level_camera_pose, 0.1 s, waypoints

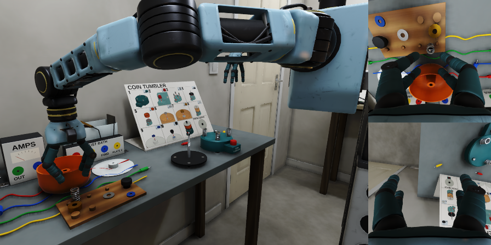R 254 48 1113, 0 100 0, -61 0 -79, 112, tips 19 -66 131, 19 66 131, -19 66 131, -19 -66 131. L -280 242 492, 1 100 1, -80 2 -59, 37, tips 18 27 131, 19 -26 131, -19 -27 131, -19 26 131. Base. Camera 321, 0 23 97, 100 1 0
R564512528500600500439500421112t500500500i500500500m500500500r500500500 L430560373501600501420502441037t500500500i500500500m500500500r500500500 B500500500

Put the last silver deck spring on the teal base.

L430566373500600501420500440036
